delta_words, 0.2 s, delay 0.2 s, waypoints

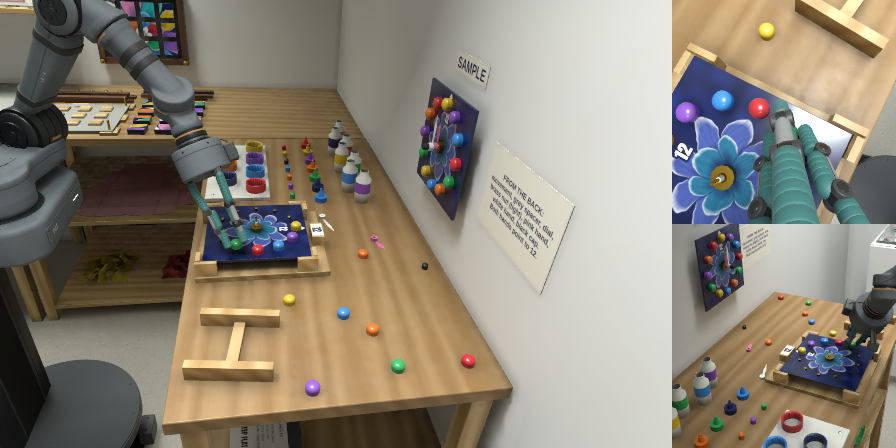R -170 526 783, 44 82 -37, -25 -29 -93, 28. Camera 591, 3 52 85, 100 -6 0

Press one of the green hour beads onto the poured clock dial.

R left 1 down 7 tipaway 0 close 9
